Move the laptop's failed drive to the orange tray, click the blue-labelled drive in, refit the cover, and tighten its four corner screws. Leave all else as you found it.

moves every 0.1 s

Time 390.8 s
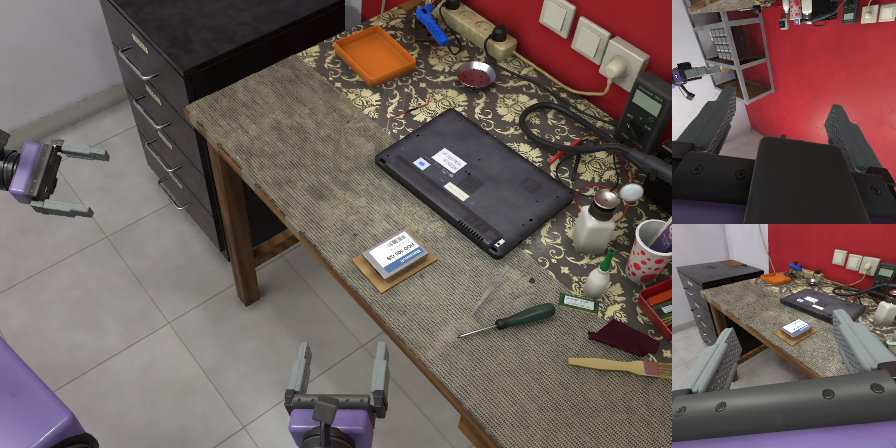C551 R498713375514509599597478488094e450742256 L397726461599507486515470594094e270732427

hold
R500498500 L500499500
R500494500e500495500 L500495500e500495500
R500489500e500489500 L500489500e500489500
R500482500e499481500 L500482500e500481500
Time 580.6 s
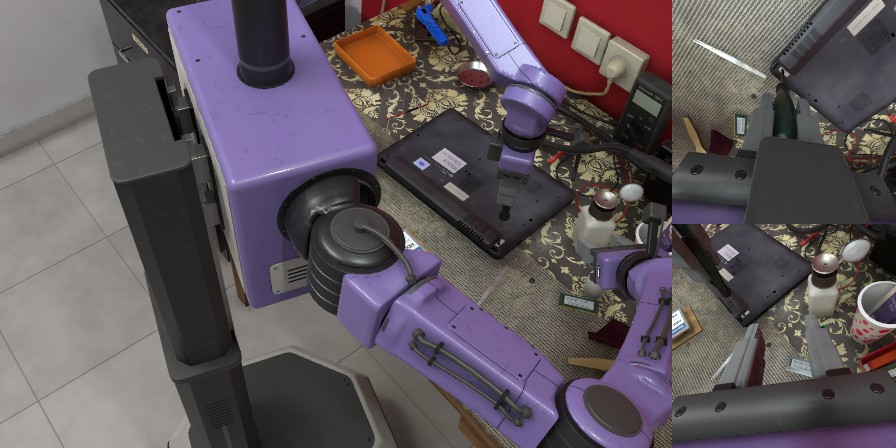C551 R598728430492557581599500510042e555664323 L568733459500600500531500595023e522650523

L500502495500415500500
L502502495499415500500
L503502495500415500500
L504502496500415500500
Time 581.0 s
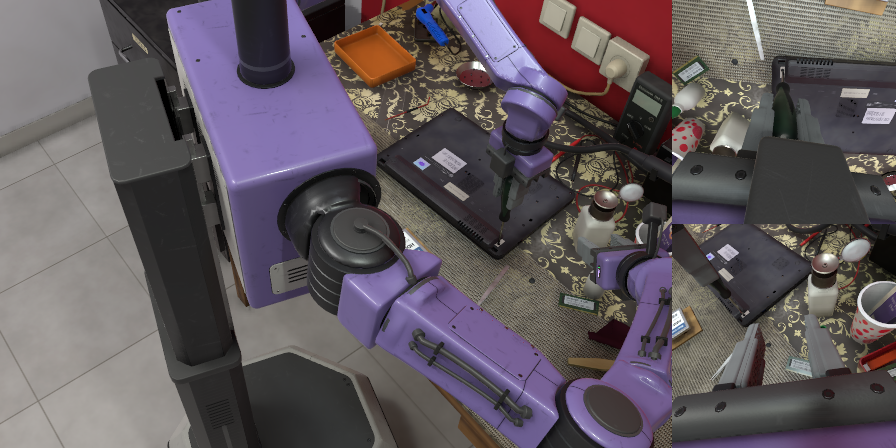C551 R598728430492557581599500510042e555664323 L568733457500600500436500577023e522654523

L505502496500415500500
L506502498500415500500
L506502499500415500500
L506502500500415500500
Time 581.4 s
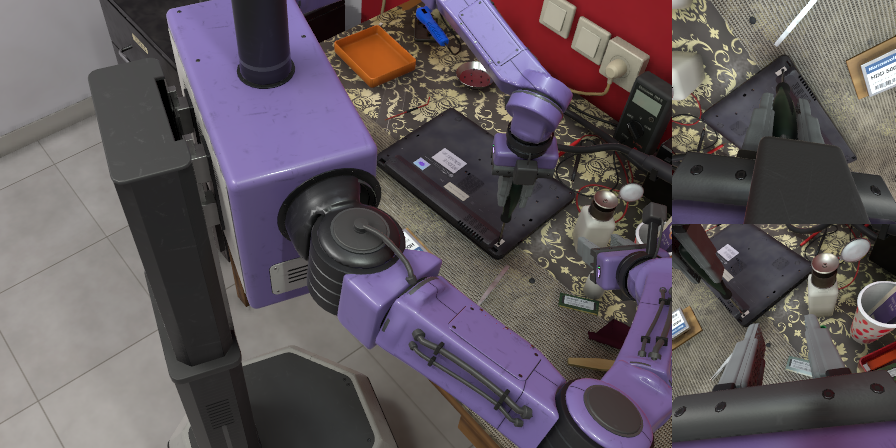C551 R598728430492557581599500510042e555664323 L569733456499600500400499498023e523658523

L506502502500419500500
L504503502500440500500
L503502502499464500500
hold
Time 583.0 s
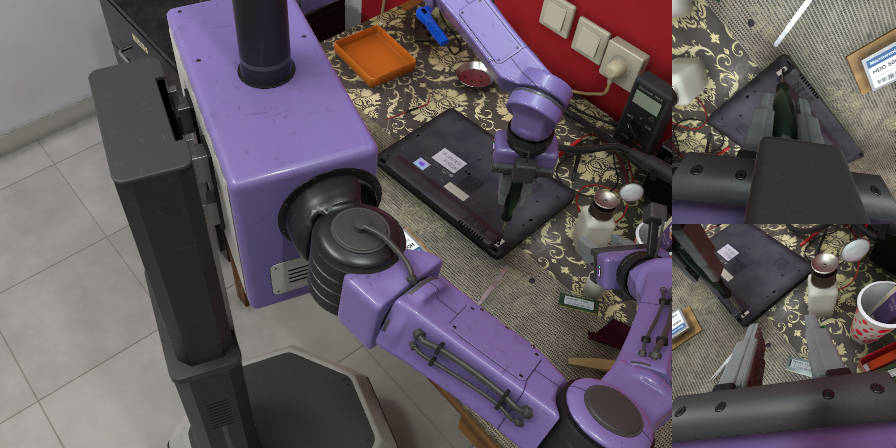C551 R598728430492557581599500510042e555664323 L569733457499600500403500526023e522656523

L496500504500584499500
L497500505500584500500
L498499505500584500500
L499499506500584500500
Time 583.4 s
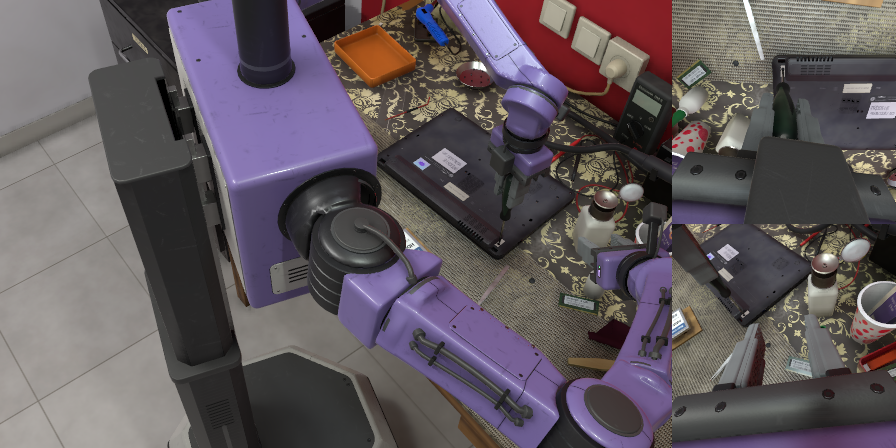C551 R598728430492557581599500510042e555664323 L568733458500600500450500586023e522652524

L500499506499584499500
L502500506500584499500
L503500505500584500500
L504500504500584500500
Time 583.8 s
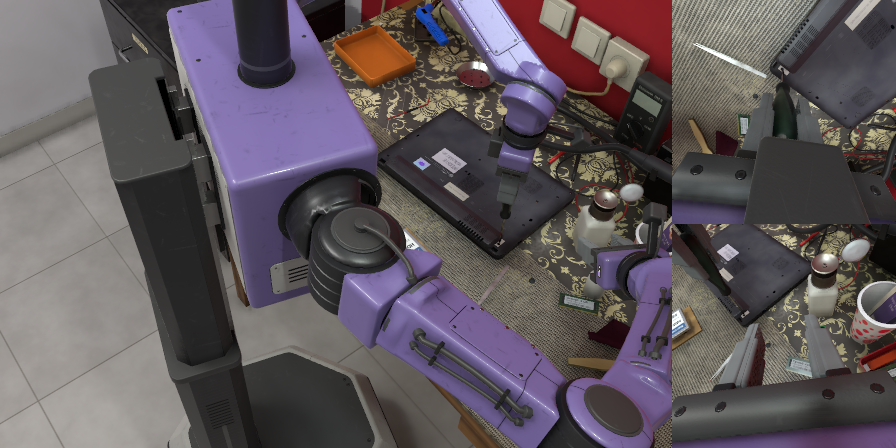C551 R598728430492558581599500510042e555664323 L568733460500600500546500589023e522649524

L505499502500585500500
L505499502499585500500
L505500500499585499500
L505500500499584499500
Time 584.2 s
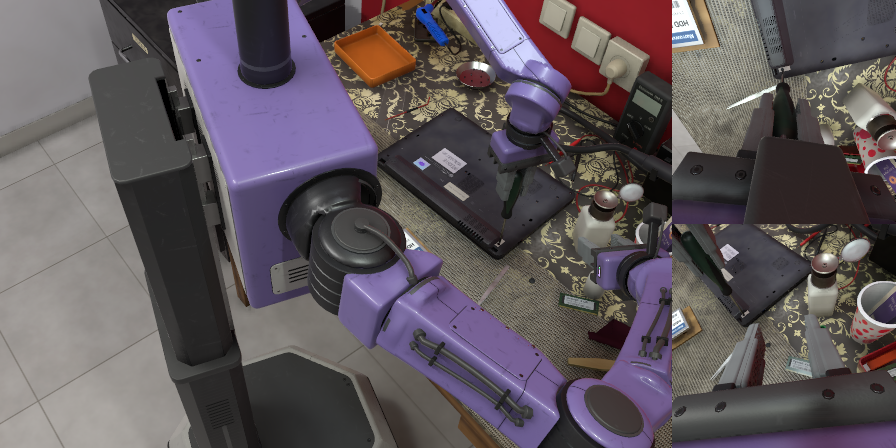C551 R598728430492557581599500510042e555664323 L570733460500600499598501519023e522646522

L505500498500584499500
L505499497500584499500
L504499496500584500500
L503499495500584500500
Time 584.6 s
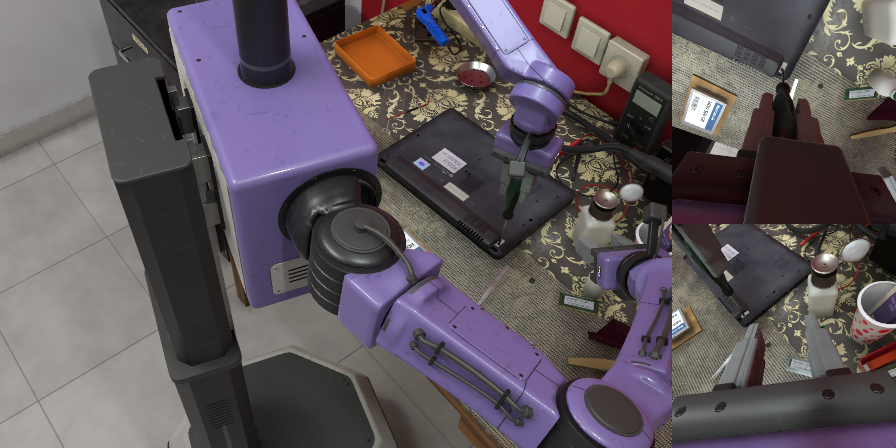C551 R598728430492558581599500510042e555664323 L571733460500600499583499444023e523645520

L502500495500584500500
L501500495500585499500
L500500495500581499500
L499500496500560499500
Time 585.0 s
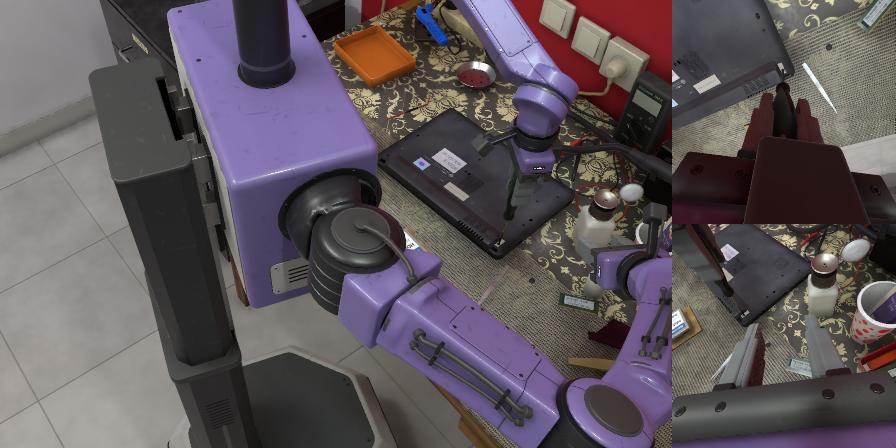C551 R598728430492558581599500510042e555664323 L572733458500600499498499400023e523643518

L499500497500535500500
hold
hold
L500499500500502500500
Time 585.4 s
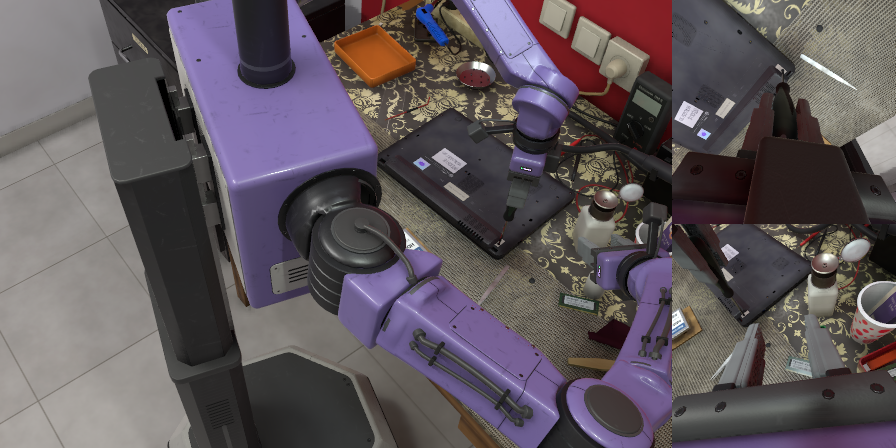C551 R598728430492557581599500510042e555664323 L572733457499600499468499405023e524643517

hold
hold
hold
L499502501
L499504501500496500500
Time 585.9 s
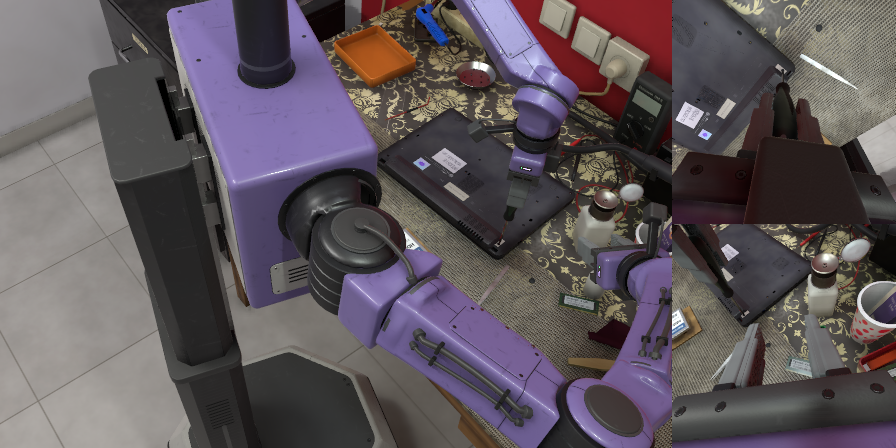C551 R598728430492557581599500510042e555664323 L572733457499600499467499406023e524643517

L500504502500475500500
L500503504500451500500
L500502505500431500500
L500502506500421500500
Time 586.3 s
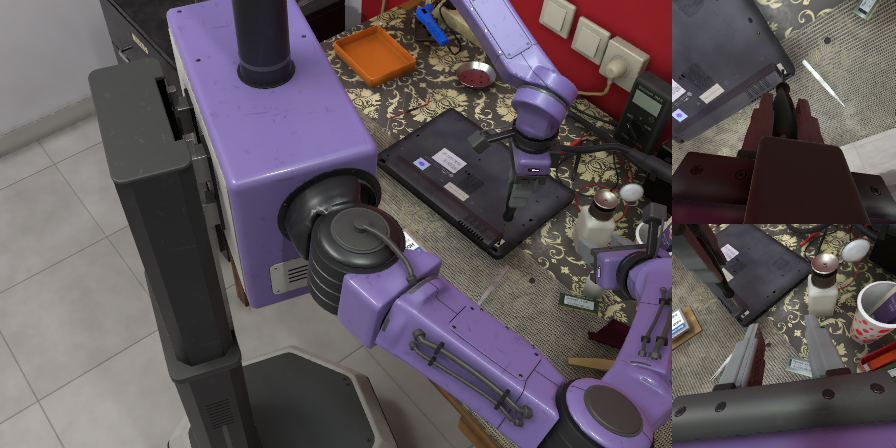C551 R598728430492557581599500510042e555664323 L572733458500600499505499400023e523644518

L499502506500417501500
L498502505500416501500
L496502504500416500500
L495502503500416500500
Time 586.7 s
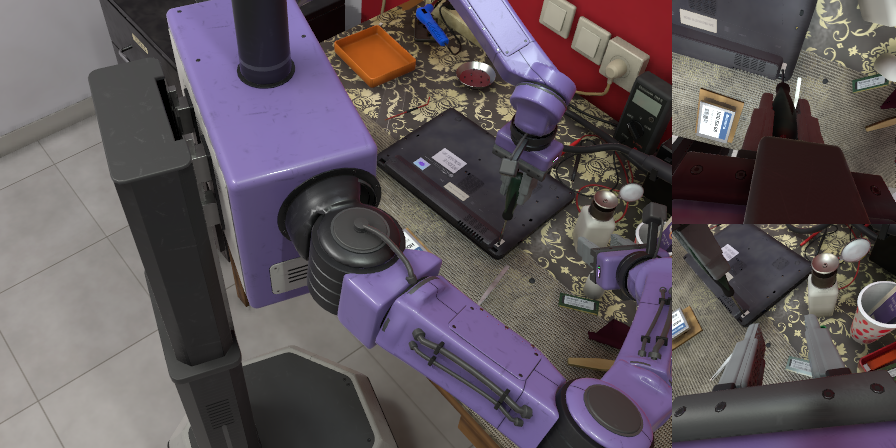C551 R598728430492558581599500510042e555664323 L571733460499600499580500440023e523645520

L494502502500415500500
L495502501500415500500
L495502500500415500500
L495502499500415500500
